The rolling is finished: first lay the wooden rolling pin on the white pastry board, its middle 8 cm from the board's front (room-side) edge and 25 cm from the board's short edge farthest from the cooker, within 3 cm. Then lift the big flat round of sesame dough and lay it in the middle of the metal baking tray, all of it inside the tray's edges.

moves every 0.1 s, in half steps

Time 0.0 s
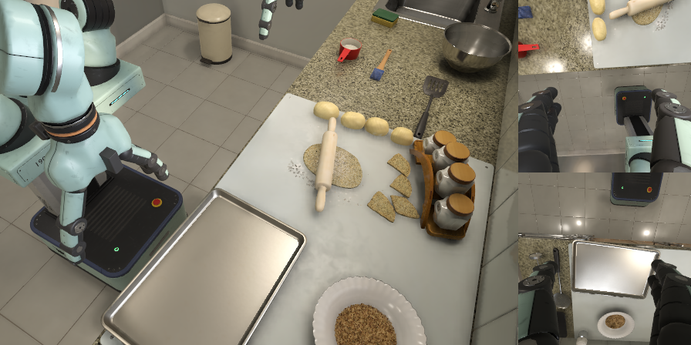C551 R447616329500600500548500588152t500408677i515590678m485590678e364552361 L518612475500600500452500412152t500592677i515409678m485409678e437548512

hold
R500500500500510500500t500504500i500497500m500497500 L504504491500506500500t500496500i500504500m500504500
R500500500500526500500t500507500i500493500m500493500 L507512477501514497500t500493500i500508500m500508500
R500500500500544500500t500510500i500490500m500490500 L515522459501522495500t500490500i500510500m500510500
R500500500500562500500t500510500i500490500m500490500 L519528442503530493500t500490500i500510500m500510500
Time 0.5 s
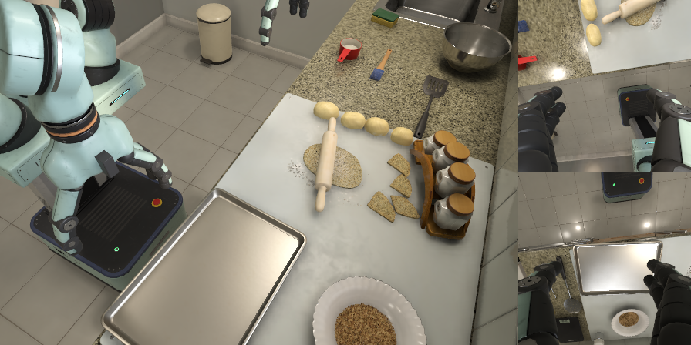C551 R447616329500600500567500574141t500417677i515581679m485581679e364552361 L520615469503600500442502418141t500583677i515419678m485419678e439549509

R500500500500576500500t500509500i500490500m500490500 L520530437503534493500t500491500i500510500m500510500
R500500500500584500500t500507499i500490499m500490499 L520530439503534493500t500493500i500510500m500510500
R500500500500586500500t500506499i500490499m500490499 L520528444502532492500t500494500i500511500m500511500
R500498500500586500500t500506500i500490500m500490500 L518528445502532492500t500494500i500511500m500511500
R500500500500586500500t500507500i500490500m500490500 L520528444502532492500t500493500i500511500m500511500
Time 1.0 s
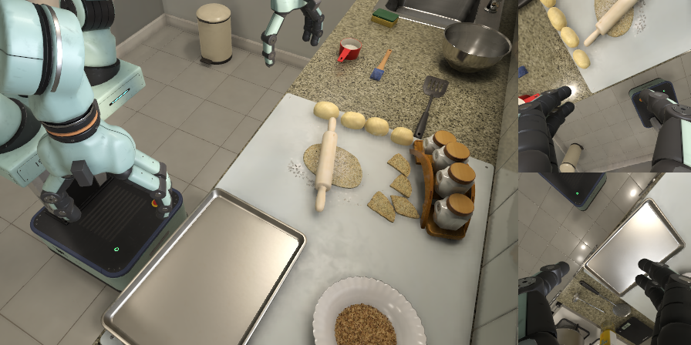C551 R447616329500600500600500506115t500428677i515566678m485566678e365551363 L525623453509600502421508440113t500571677i515435678m485435678e444554500

R500500500500586500500t500508500i500489500m500489500 L520530444502532492500t500493500i500511500m500511500
R500500500500586500500t500508500i500488500m500488500 L520528444503532493500t500492500i500511500m500511500
R498498501500586500500t500508500i500488500m500488500 L518528445503532493500t500492500i500511500m500511500
R500500500500586500500t500508500i500488500m500488500 L520528444502532492500t500491500i500512500m500512500
R500500500500586500500t500509500i500488500m500488500 L520528444502530492500t500491500i500512500m500512500
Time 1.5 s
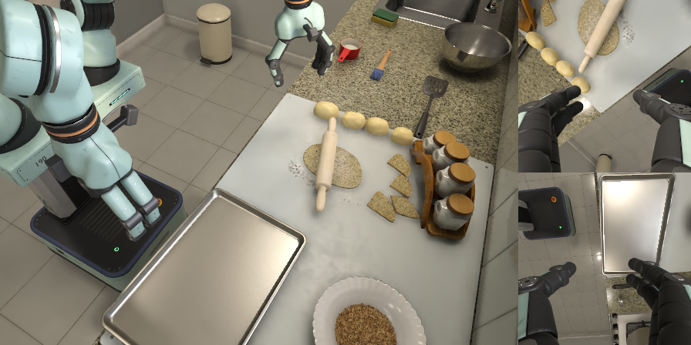C551 R447616329500600500575500433085t500441677i515548678m485548678e366550366 L531631438516599501407515466084t500559677i515452678m485452678e449561491

R500500500500586500500t500509500i500488500m500488500 L520528444500530493500t500491500i500510500m500510500
R500500500500588500500t500509500i500488500m500488500 L520530444501532495500t500491500i500505500m500505500
R500500500500588500500t500509500i500489500m500489500 L520532444503532493500t500491500i500503500m500503500
R500500500500586500500t500510500i500495500m500495500 L522534443502532492500t500490500
R500500500500588500500t500511500i500495500m500495500 L523540440502532492500t500499499i500502499m500502499
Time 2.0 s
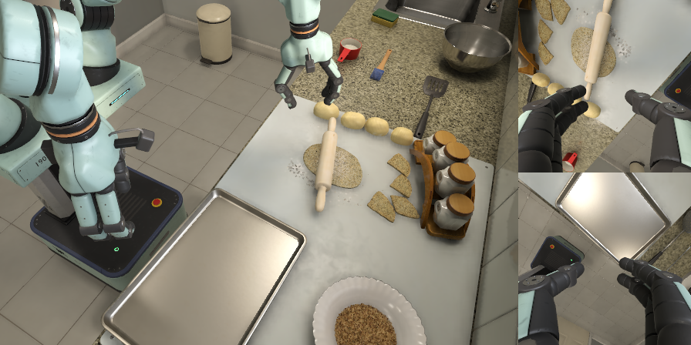C551 R447616329500600500504500400056t500455677i515534678m485534678e368549369 L537639423521598498402521494063t500545677i515459678m485459678e453570481

R498498501500588500500t500511500i500496500m500496500 L524544439502532492500t500493499i500508499m500508499
R500498500500586500500t500512500 L528550437502532492500t500498500i500501500m500501500
R500500500500582500500t500503499i500497499m500497499 L530556438500532493500t500496500i500501500m500501500
R500500500500568500500t500510497i500490498m500490498 L527552447501526495500t500498500i500497500m500497500
R500500500500552500500t500502500i500499500m500499500 L518538464501518495500i500498500m500498500
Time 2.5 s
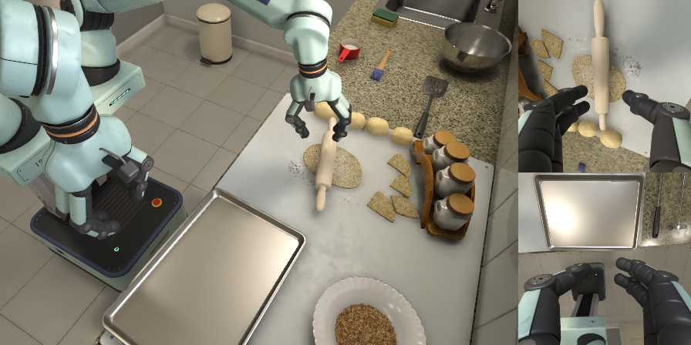C551 R447616329500600500438500422035t500469675i515526677m485526677e369548372 L544653407525597494406526521057t500542677i515462678m485462678e458585469

R498500501500532500500t500503500i500499500m500499500 L508520479500510496500
Rt500499501i500504501m500504501 L505506492499504498500
Rt500500501
hold
R500498500500500500500
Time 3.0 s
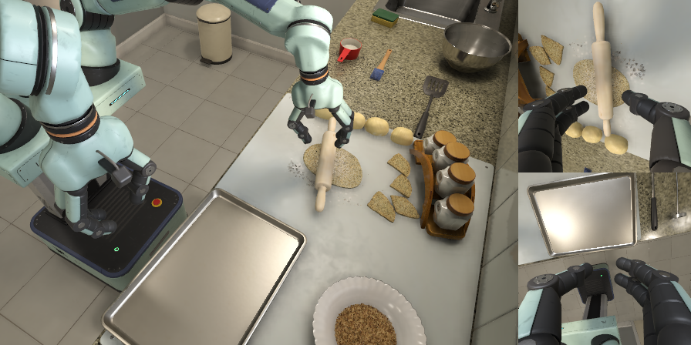C551 R447616329500600500431500428037t500469677i515529678m485529678e369548372 L545654406526596494407527523057t500541677i515461678m485461678e458589467

L500502500t500498500i500501500m500501500
R500500500 L503512498t500497500i500502500m500502500
L507526496t500493498i500505499m500505499
L511540496t500498500i500501500m500501500
L515550494t500501500
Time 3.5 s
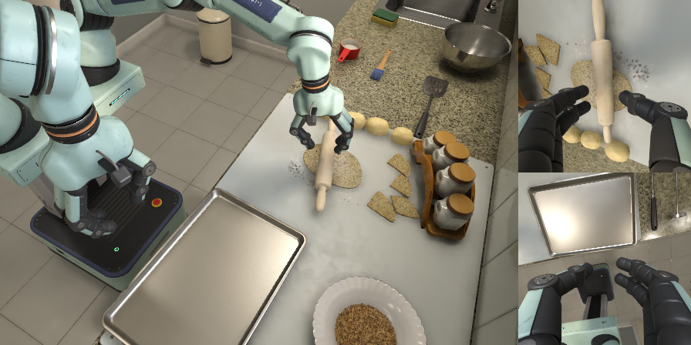C551 R447616329500600500430500428037t500469677i515529678m485529678e369548372 L546661405526596494406527523050t500537676i515464677m485464677e459592466

L516556493t500503501
L515552491
L510540494
L507526496
L504512500
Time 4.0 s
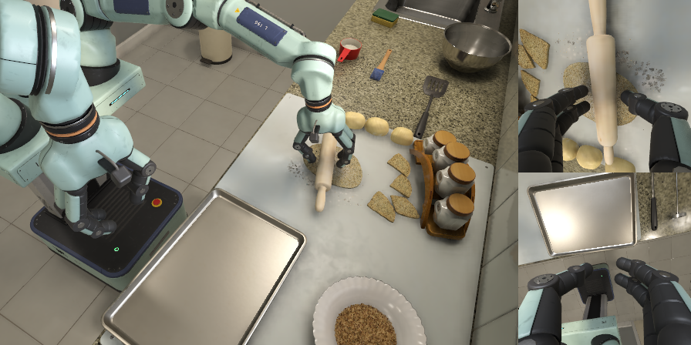C551 R447616329500600500431500428037t500469677i515529678m485529678e369548372 L549671403526596494406527523053t500539676i515463678m485463678e461602463

hold
hold
L500500500t500498500i500502500m500502500
Lt500495500i500504500m500504500
Li500504500m500504500
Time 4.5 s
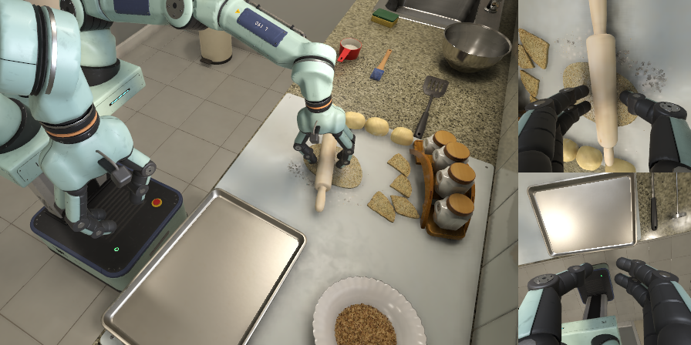C551 R447616329500600500431500428037t500469677i515529678m485529678e369548372 L549672403526596493406527523048t500536677i515465678m485465678e461602463

Lt500495500i500504500m500504500
Lt500495500i500504500m500504500
Lt500495500i500504500m500504500
Lt500499500i500504500m500504500
Lt500501500i500504500m500504500
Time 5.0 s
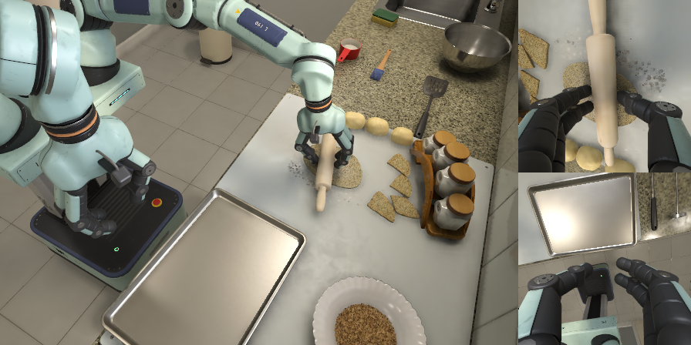C551 R447616329500600500431500428037t500469677i515529678m485529678e369548372 L549672403526596493406527523039t500532677i515470678m485470678e461602463

Lt500498500i500501500m500501500
Lt500488497i500507498m500507498
Lt500478493i500513496m500513496
Lt500474490i500518494m500518494
Li500518494
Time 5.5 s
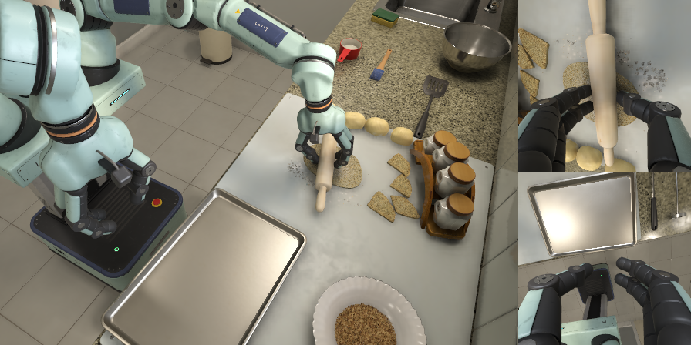C551 R447616329500600500431500428037t500469677i515529678m485529678e369548372 L549672403526596493406527523035t500529676i515471678m485471678e461602463

hold
L498496501
L497486502
L493474504
L490460506
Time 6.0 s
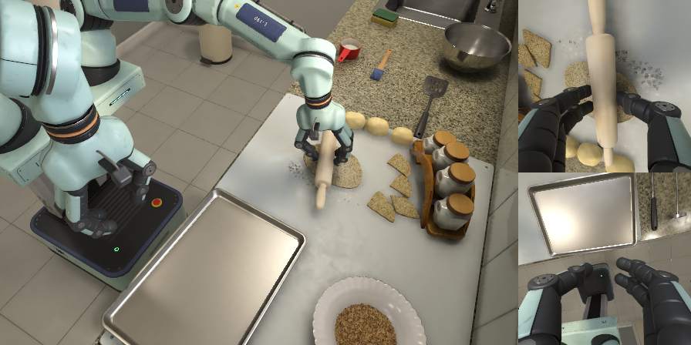C551 R447616329500600500431500428037t500469677i515529678m485529678e369548372 L549668404526596493406527523035t500529676i515471678m485471678e461600464

L485454506
L487458505
L490472503
L497486502
hold
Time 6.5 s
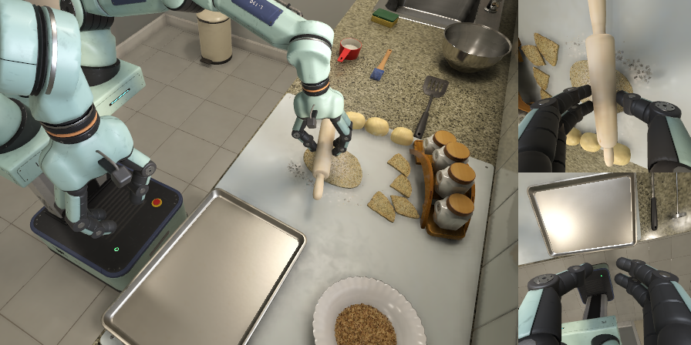C551 R447616329500600500431500428037t500469677i515529678m485529678e369548372 L547661405526596493407527523035t500529676i515471678m485471678e460593466

hold
L497498502
L485498506501504502500e502482520
L470500513503508505500
L450500521502512508500
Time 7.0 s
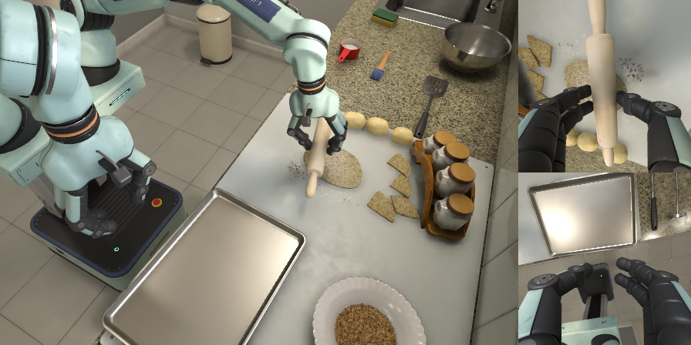C551 R447616329500600500431500428037t500469677i515529678m485529678e369548372 L542661407524597494407524527035t500529676i515471678m485471678e460589469

L432500526503516510500
L417498533505518513500
L412502536505520516500
L418512535505520516500
L430522530505516513500
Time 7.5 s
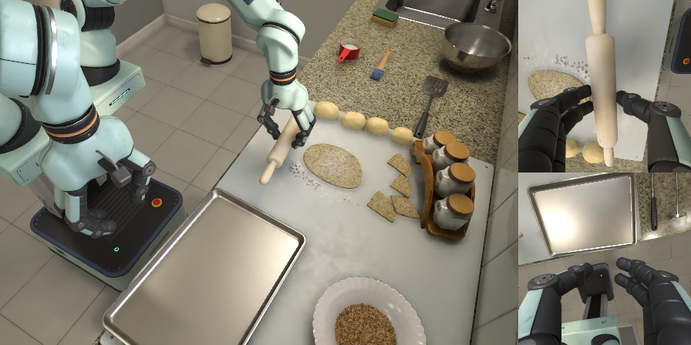C551 R447616329500600500431500428037t500469677i515529678m485529678e369548372 L521663415512599495411513544035t500529676i515471678m485471678e456573483

L450536518503510510500
L471544510501506506500
L489542504
L497532502501502502500
L498516501
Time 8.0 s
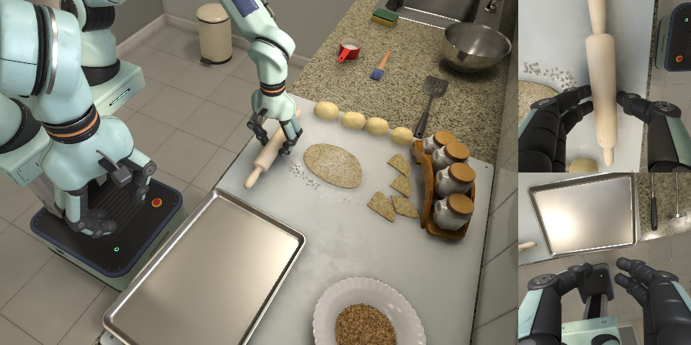C551 R447616329500600500431500428037t500469677i515529678m485529678e369548372 L516673417508600495413509548035t500529676i515471678m485471678e457573485

hold
hold
hold
R512504512501502497500 L500500500t500488497i500509498m500509498
R526510524503506493500e503502498 Lt500500501i500501500m500501500
R547518540506510490500e507504500 Lt500501500i500499500m500499500
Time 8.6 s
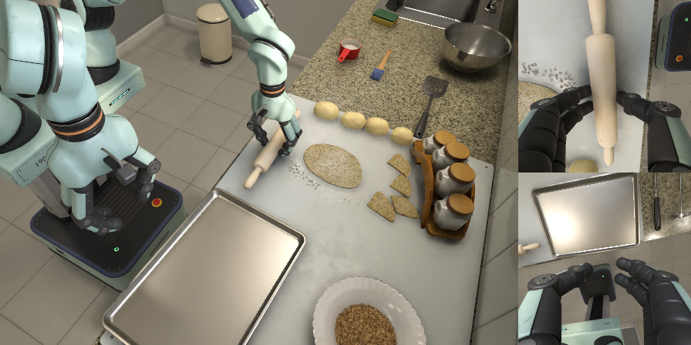C551 R449617331502600501429502429037t500469677i515529678m485529678e369549372 L515673417508600495413509548037t500530676i515471678m485471678e457574485

R561524552506514487500 L500498500e503502505
R572528562507516484500 L498484501t500500499i500499500m500499500
R575528567509516483500 L498462504i500499500m500499500
R574528565509516480500 L494430506t500504500i500495500m500495500
R576528564509518480500 L491412512500498500500t500509500i500492500m500492500
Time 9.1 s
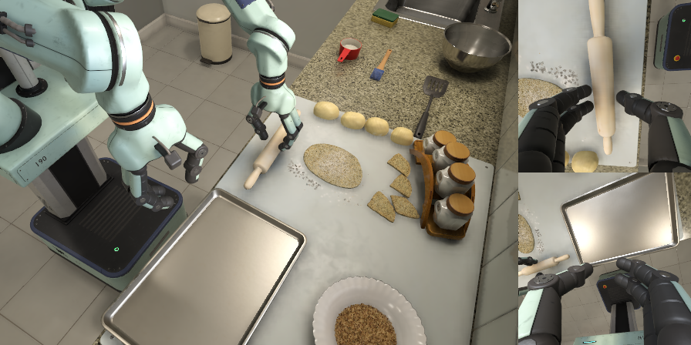C551 R468624347516598507421517441037t500469677i515529678m485529678e374550375 L515666418508600495413509548041t500532676i515468678m485468678e455570487

R578528568508518482500 L491408536500494500500t500511500i500491500m500490500
R578530568508518482500 L493416562499490503500i500493500
R578530568508516482500 L495434585499486503500
R577532566509516480500 L494450596499482503500
R574534565509518480500 L494460604500482504500
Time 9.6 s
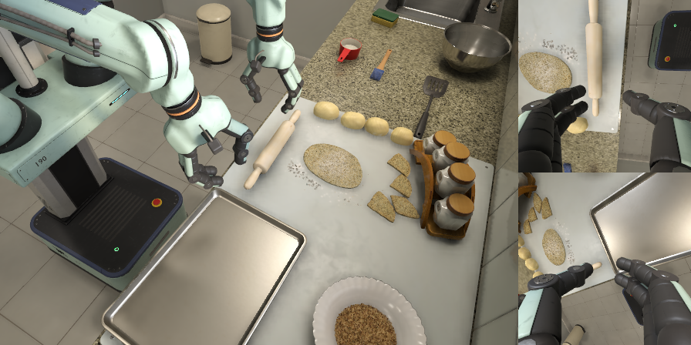C551 R489632364532594511417533455037t500469677i515529678m485529678e382553380 L513646435508600495408509538061t500543676i515459678m485459678e447557501

R574536565508518482500 L495462605502482503500
R576538564508516482500 L495464601502482503500
R576540564508516482500 L494466592499484503500
R575544563508516482500 L497474569499488503500e479484543
R573546564508516482500 L497484546501492502500e489494528
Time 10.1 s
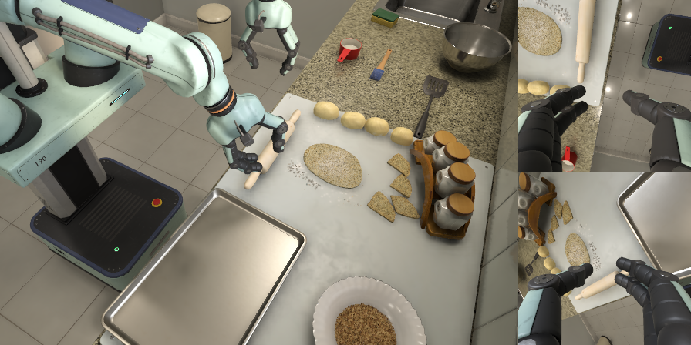C551 R509643382547587511417548471037t500469677i515529678m485529678e391558388 L512637459507600496403508525061t500543676i515459678m485459678e438549516

R572548562508516482500 L499492522e496498509
R571548560509516483500
R567546558509516483500
R561544552507514484500
R547534540505510488500
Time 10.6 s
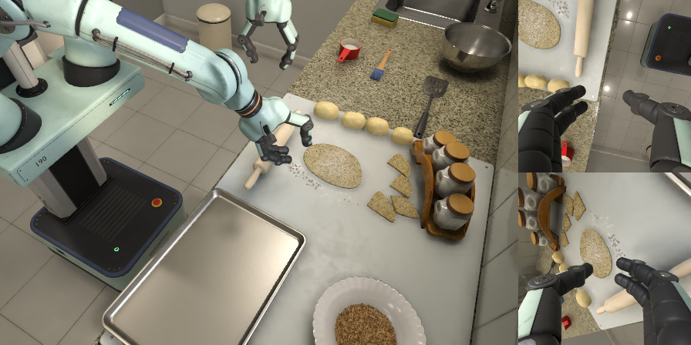C551 R527655397560579510422561487037t500469677i515529678m485529678e402568397 L511636462506600496403507523061t500543676i515459678m485459678e438549517

R531522525502508492500
R516510511
hold
R499500498499500498500 L500500500
hold
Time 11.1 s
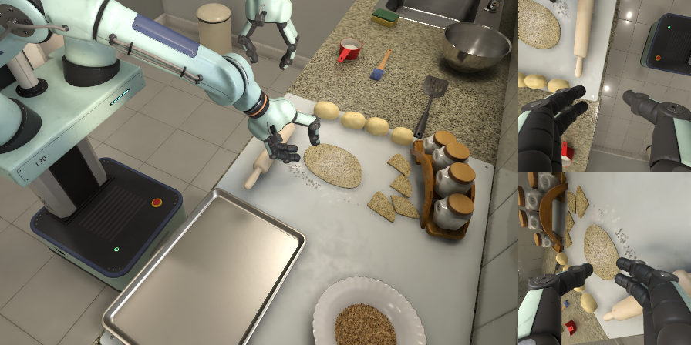C551 R531658401563577508424564490037t500469677i515529678m485529678e405571400 L511636462506600496403507523061t500543676i515459678m485459678e438549517

hold
R508516502
R515534502
R521552504
R523556503e527544491
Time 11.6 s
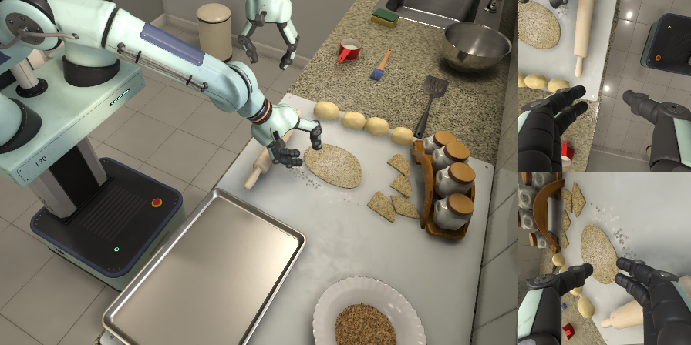C551 R534664401563577508424564490037t500469677i515529678m485529678e408576400 L512636462506600496403507523061t500543676i515459678m485459678e438549517

R515550502e522538489
R509534499e513524495
R504516502
hold
R500500500
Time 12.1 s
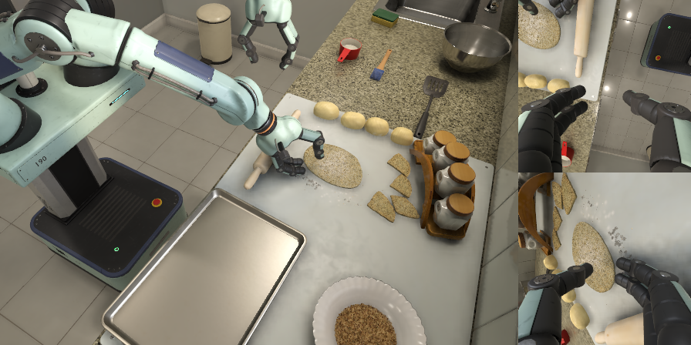C551 R537672402564577508424564490037t500469677i515529678m485529678e412582399 L511636462506600496403507523061t500543676i515459678m485459678e438549517

hold
hold
hold
R500502500
R500506500
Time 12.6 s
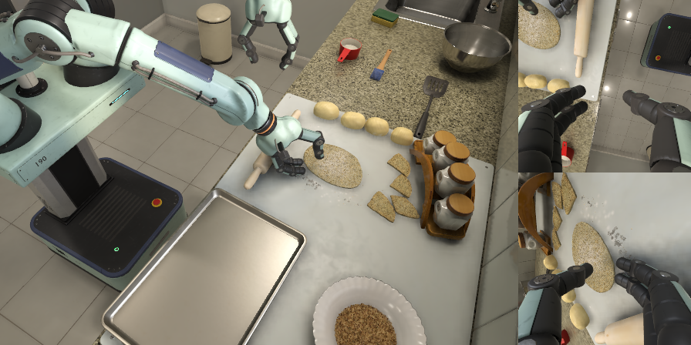C551 R537672402564577508424564490037t500469677i515529678m485529678e412582399 L511636462506600496403507523061t500543676i515459678m485459678e438549517

hold
hold
Ri500502501m500502501
hold
Rm500503501
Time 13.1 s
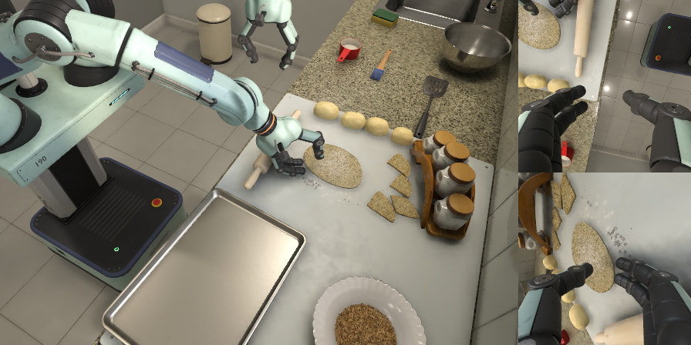C551 R537672402564577508424564490037t500469677i515528678m485528678e412582399 L511636462506600496403507523061t500543676i515459678m485459678e438549517

Ri500503501
hold
Rm500503501
Rm500504501
Ri500504501
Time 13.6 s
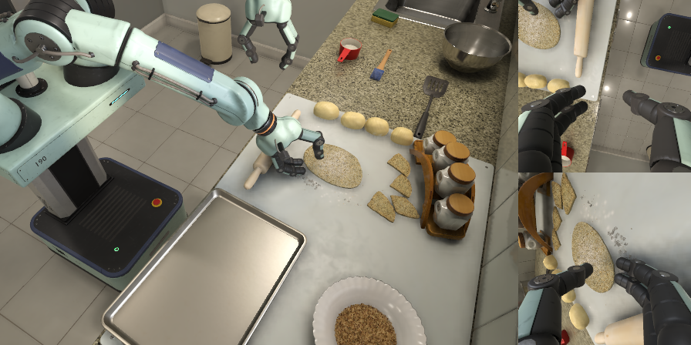C551 R537672402564577508424564490037t500469677i515528678m485528678e412582399 L511636462506600496403507523061t500543676i515459678m485459678e438549517

hold
Rm500504501
hold
Rm500504501
Rm500505501
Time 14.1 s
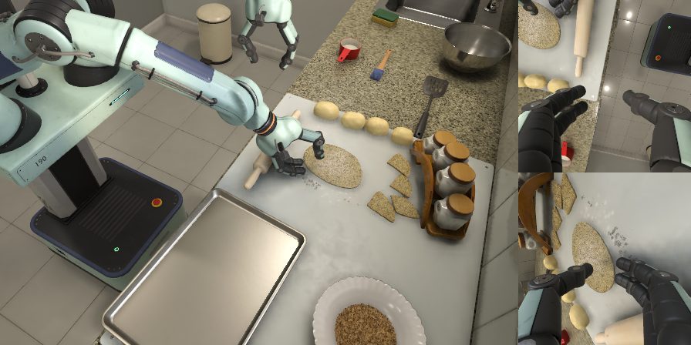C551 R537672402564577508424564490037t500469677i515529678m485529678e412582399 L511636462506600496403507523061t500543676i515459678m485459678e438549517

hold
Ri500504501
hold
hold
Ri500504500
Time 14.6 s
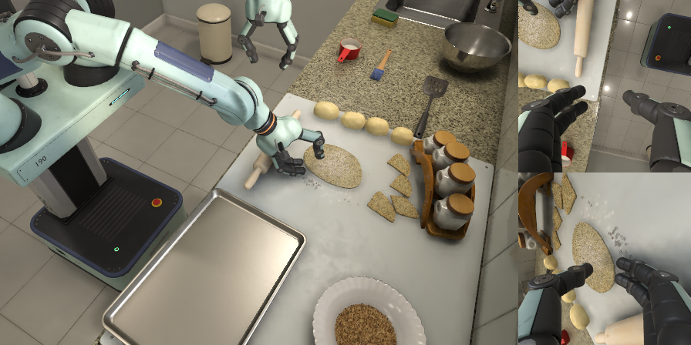C551 R537672402564577508424564490038t500469677i515529678m485529678e412582399 L511636462506600496403507523061t500543676i515459678m485459678e438549517

hold
Rm500505501
Ri500504501
hold
hold
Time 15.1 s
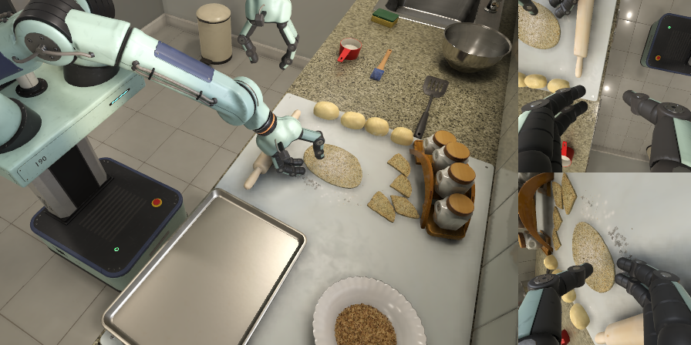C551 R537672402564577508424564490038t500469677i515530678m485529678e412582399 L511636462506600496403507523061t500543676i515459678m485459678e438549517

hold
hold
hold
Rm500505501
hold
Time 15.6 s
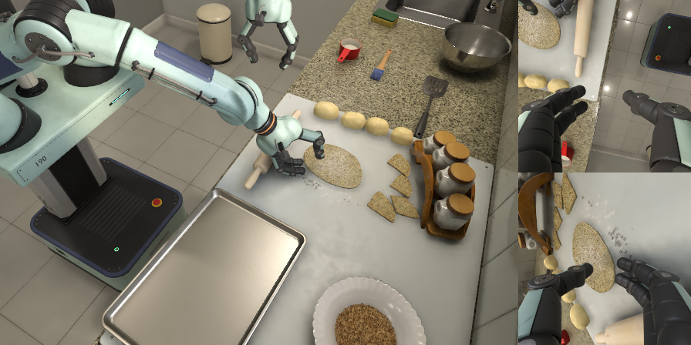C551 R537672402564577508424564490038t500469677i515530678m485529678e412582399 L511636462506600496403507523061t500543676i515459678m485459678e438549517

Ri500503501
hold
hold
hold
hold
